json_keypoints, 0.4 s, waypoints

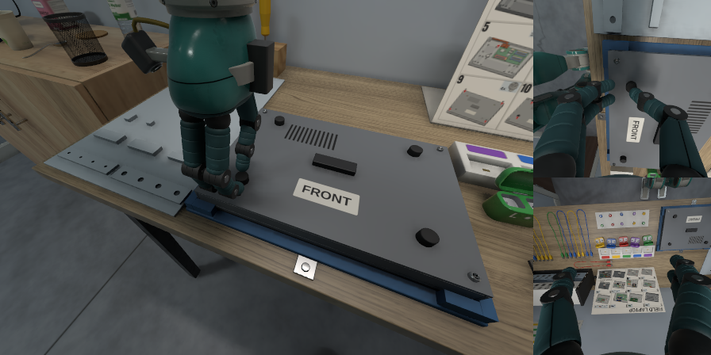R 398 -388 484, 0 0 -100, 0 100 0, 126, tips 0 -75 146, 12 74 147, -12 74 147. L 313 123 65, -4 0 -100, 100 0 -4, 19, tips 0 19 146, 12 -18 147, -12 -17 147. Base. Head 22 49. Camera 178 29 236, 61 24 -75, 37 -93 0
{"right": {"points": [397.3, -388.3, 604.3, 397.6, -461.2, 484.3, 397.7, -315.1, 484.4], "thumb": [0.0, -74.9, 145.6], "index": [11.5, 73.6, 146.7], "middle": [-11.5, 73.6, 146.7]}, "left": {"points": [317.5, 122.9, 185.1, 332.6, 122.8, 64.4, 293.2, 122.9, 65.9], "thumb": [0.0, 18.9, 145.6], "index": [11.5, -17.9, 147.1], "middle": [-11.5, -17.3, 146.6]}, "base": [0.0, 0.0, 0.000], "head": [0.379, 0.851]}

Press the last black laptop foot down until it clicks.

{"right": {"points": [397.1, -388.4, 604.5, 397.5, -461.1, 484.3, 397.7, -315.0, 484.7]}, "left": {"points": [311.2, 122.6, 181.1, 326.2, 122.4, 60.4, 287.0, 122.5, 61.9], "thumb": [0.0, 19.4, 145.7], "index": [11.5, -17.0, 146.2], "middle": [-11.5, -17.1, 146.3]}}
